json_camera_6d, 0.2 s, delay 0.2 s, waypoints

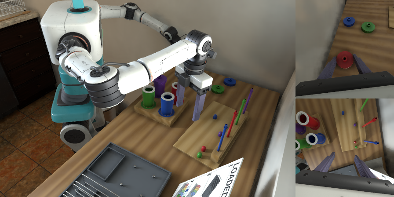R 144 41 806, -1 79 62, 52 53 -67, 81. L 271 -176 1360, 55 74 39, -26 60 -76, 68. Base. Camera 1578, 1 -79 -62
{"right": {"position": [0.144, 0.041, 0.806], "rotation": [0.855, -0.316, 0.412, 0.519, 0.531, -0.670], "gripper": 0.081}, "left": {"position": [0.271, -0.176, 1.360], "rotation": [0.798, -0.316, -0.514, -0.255, 0.595, -0.762], "gripper": 0.068}, "base": [0.000, 0.000, 0.000]}

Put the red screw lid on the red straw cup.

{"right": {"position": [0.144, 0.041, 0.806], "rotation": [0.854, -0.318, 0.411, 0.520, 0.531, -0.669], "gripper": 0.081}, "left": {"position": [0.272, -0.193, 1.347], "rotation": [0.798, -0.314, -0.515, -0.256, 0.596, -0.761], "gripper": 0.058}, "base": [0.000, 0.000, 0.000]}
